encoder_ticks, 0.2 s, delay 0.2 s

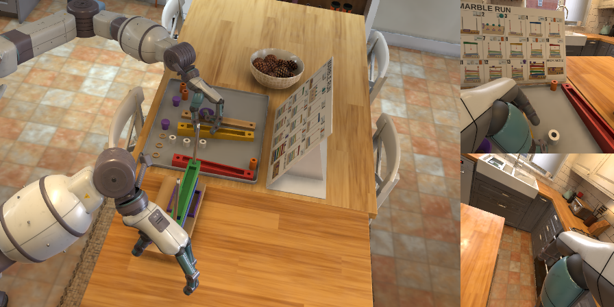R joints 143 65 -73 87 67 -98 43, 777 -553 288, 0 0 -100, 87 -50 0, 119, tips 21 -14 152, 30 130 154, 6 130 155. L joints 122 61 -82 99 90 -47 48, 838 225 49, -2 -57 -82, -100 3 0, 15, tips 21 -33 154, 23 -84 154, 9 -54 93. Torso joints 285. Base. Camera 816 -1384 1345, 6 75 -65, 99 3 12
3677,2792,1218,3033,2809,935,2540,119,21,-14,152,30,130,154,6,130,155,3440,2746,1120,3180,3076,1518,2589,15,21,-33,154,23,-84,154,9,-54,93,285,0,0,2048

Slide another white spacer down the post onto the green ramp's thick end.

3676,2792,1218,3033,2809,936,2540,119,21,-14,152,30,130,154,6,130,155,3432,2732,1115,3190,3045,1528,2622,16,21,-33,154,23,-84,154,9,-54,92,284,0,0,2048
